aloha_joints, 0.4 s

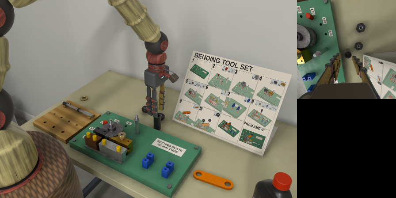R joints -3 18 38 87 -1 38 -98, 594 25 108, -1 -1 -100, 98 19 -1, 43. Torso joints 275. Base. Camera -3 -655 754, 53 65 -55, 76 -65 -3
[-0.046, 0.314, 0.659, 1.514, -0.011, 0.660, -1.704, 0.32, 0.275, 0.000, 0.000, 0.000]

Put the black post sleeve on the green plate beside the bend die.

[-0.055, 0.322, 0.658, 1.505, -0.004, 0.653, -1.699, 0.32, 0.275, 0.000, 0.000, 0.000]
